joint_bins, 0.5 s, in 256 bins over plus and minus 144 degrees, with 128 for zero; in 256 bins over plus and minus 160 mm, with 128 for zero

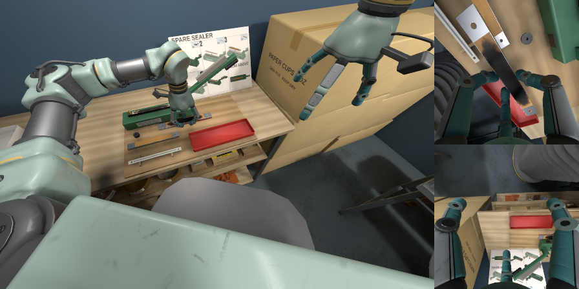R joints 113 36 -80 106 -116 136 114, 424 -160 329, 0 0 -100, 0 100 0, 142, tips 0 -82 147, 71 41 147, -71 41 147. L joints 85 45 -84 107 -132 117 54, 476 229 104, -2 3 -100, 86 52 0, 31, tips 0 26 147, 18 -13 145, -18 -13 145. Torso joints 361. Base. Camera 96 15 544, 55 12 -83, 21 -98 0

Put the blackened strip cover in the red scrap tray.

128 128 128 128 128 128 128 255 128 128 128 128 128 128 128 128 128 126 113 127 121 126 127 135 29 128 128 128 128 128 128 128 128 128 128 128 128 128
